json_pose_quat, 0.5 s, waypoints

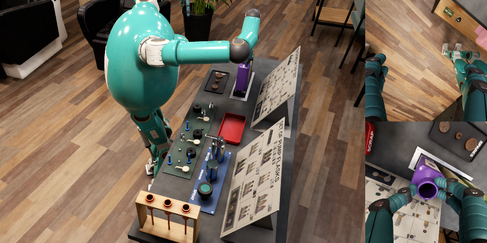R 479 -84 1018, 0 3 -100, -4 100 3, 26, tips 0 -22 145, 12 21 146, -12 23 146. L 267 429 1086, -1 -1 -100, 0 -100 1, 126, tips 0 75 145, 12 -74 147, -12 -74 147. Base. Camera -79 -1364 1866, 13 72 -69, 98 -18 0
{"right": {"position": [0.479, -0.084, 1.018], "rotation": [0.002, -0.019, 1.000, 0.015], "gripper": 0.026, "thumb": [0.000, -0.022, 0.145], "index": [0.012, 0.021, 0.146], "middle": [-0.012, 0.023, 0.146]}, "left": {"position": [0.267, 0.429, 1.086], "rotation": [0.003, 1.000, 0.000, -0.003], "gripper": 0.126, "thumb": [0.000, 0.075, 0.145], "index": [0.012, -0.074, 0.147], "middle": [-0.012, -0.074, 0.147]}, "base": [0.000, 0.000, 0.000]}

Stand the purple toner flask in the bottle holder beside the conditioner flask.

{"right": {"position": [0.480, -0.084, 1.012], "rotation": [0.001, -0.023, 1.000, 0.011], "gripper": 0.011, "thumb": [0.000, -0.008, 0.141], "index": [0.012, 0.013, 0.144], "middle": [-0.012, 0.011, 0.143]}, "left": {"position": [0.268, 0.429, 1.086]}}
